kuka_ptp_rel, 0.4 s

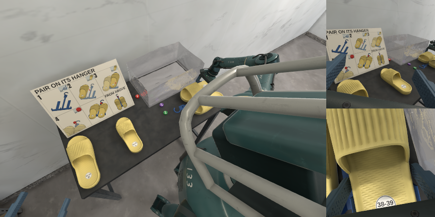R joints 63 90 -103 71 -47 56 -107, 312 -580 19, 16 36 -92, 92 -40 0, 98. L joints 10 28 37 108 -72 93 -55, 417 323 313, 48 -87 -7, -87 -47 -12, 110. Torso joints 428. Base. Camera 151 150 830, 29 -46 -84, -81 -58 4

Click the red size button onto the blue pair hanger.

R: PTP_REL {A1 1.54, A2 2.55, A3 2.40, A4 2.66, A5 -3.32, A6 2.56, A7 2.97}
